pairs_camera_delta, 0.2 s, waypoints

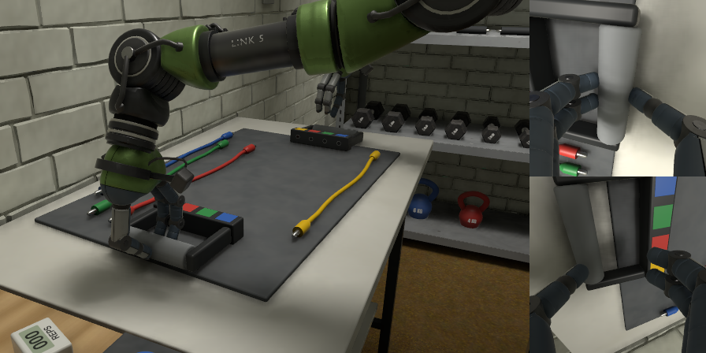R 164 -172 1182, -24 96 11, -47 -2 -88, 56, tips 0 -37 146, 12 36 147, -12 36 147. L -153 90 635, 10 84 53, -47 51 -72, 25, tips 0 18 142, 12 -24 146, -12 -24 146. Base. Camera 349, 1 -93 -36

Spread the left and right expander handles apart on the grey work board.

R: position x=+12 y=+12 z=+24 rotation rx=+1.2 ry=+0.7 rz=-5.4 grip=+1 thumb thumb_x=+0 thumb_y=+0 thumb_z=+0 index index_x=+0 index_y=+0 index_z=+0 middle middle_x=+0 middle_y=+0 middle_z=+0 | L: position x=+0 y=+0 z=+1 rotation rx=-0.4 ry=-0.1 rz=+0.1 grip=-14 thumb thumb_x=+0 thumb_y=-33 thumb_z=-19 index index_x=+0 index_y=+32 index_z=-15 middle middle_x=+0 middle_y=+33 middle_z=-15 | base forward=+1 left=+0 turn_left=+0.0
